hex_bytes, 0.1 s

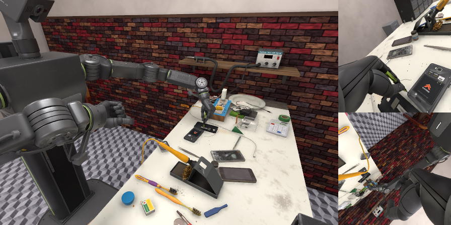R -102 242 405, 88 24 40, -46 29 84, 16, tips 14 20 91, 14 59 92, 5 37 62, -8 34 56, -18 33 50. L 198 480 794, -14 97 -20, -57 8 82, 0, tips 16 -29 104, 14 -46 106, 5 -38 53, -8 -34 48, -17 -32 45. Camera 558, 0 48 88, 100 0 0

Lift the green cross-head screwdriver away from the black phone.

800800800800800800CF38008008008008008008008008008008008008008008007FB80A7FE85E7DF683FFF800800800800800800800800800800800800800800800
